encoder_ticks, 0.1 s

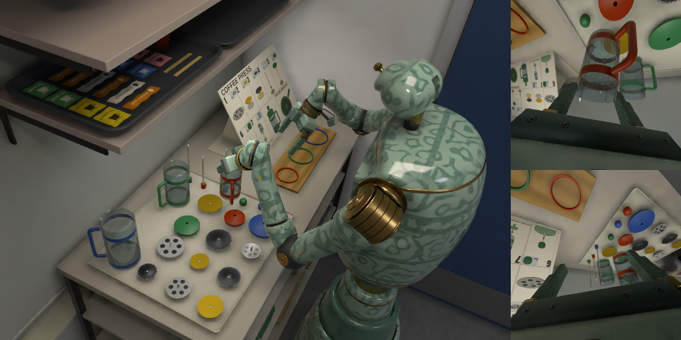R joints 40 33 -28 134 103 -134 69, 415 -146 228, 38 32 -86, -65 76 0, 110. L joints 33 -1 -21 115 58 -122 39, 516 49 210, 56 -37 -74, 56 83 1, 68. Torso joints 392. Base. Camera 5 1010 1165, 30 -68 -66, -89 -46 6
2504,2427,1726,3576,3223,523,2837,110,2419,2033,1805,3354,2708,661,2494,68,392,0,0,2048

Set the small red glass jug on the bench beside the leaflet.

2504,2428,1726,3578,3224,523,2838,110,2412,1974,1726,3345,2633,663,2544,62,392,0,0,2048
